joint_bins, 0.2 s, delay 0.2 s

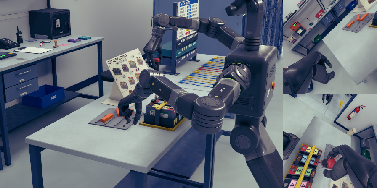R joints 112 37 -97 81 117 -79 -31, 494 -155 306, -7 -26 -96, 25 93 -27, 38, tips 15 19 125, 24 70 125, 6 73 126, -10 42 59, -22 41 53. L joints 134 96 -127 128 75 -65 26, 366 371 201, 0 0 -100, -99 17 0, 6, tips 16 -32 124, 16 -62 126, 6 -43 74, -10 -40 66, -22 -39 59. Torso joints 374. Base. Camera -306 1658 792, 42 -85 -31, -90 -44 0

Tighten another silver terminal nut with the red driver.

128 128 128 128 128 128 128 77 128 133 128 126 124 128 126 124 128 127 130 129 129 127 129 128 128 128 128 128 128 128 16 128 128 128 128 128 128 128 128 128 128 128 128 128 128 128 128 128 128 128
